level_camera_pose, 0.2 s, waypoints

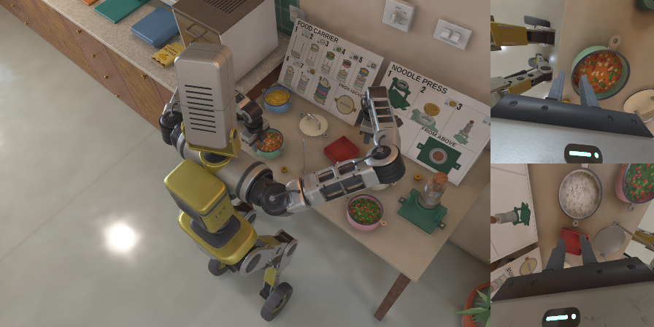R 275 1156 825, 0 100 0, -43 0 -90, 28. L -125 1264 902, 0 100 0, 69 0 72, 28. Base. Camera 1341, -12 83 54, 99 14 0
R569789456500600500457500410028 L469816475500600500569500572028 B500500500

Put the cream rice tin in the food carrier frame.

R579800454500600500442500418028
